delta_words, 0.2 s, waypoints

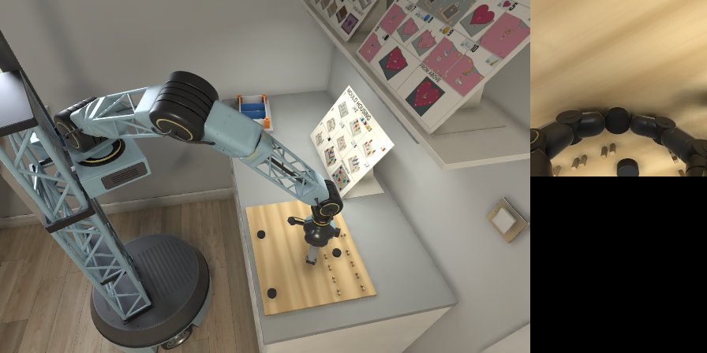R 181 955 577, 0 100 -1, 33 0 94, 27, tips 0 -27 158, 30 122 160, 0 23 160, -30 124 157. Camera 966, 1 71 70, 100 -1 0

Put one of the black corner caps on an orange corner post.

R left 1 up 10 away 1 close 16t500503498i500489509m500494498r500488509
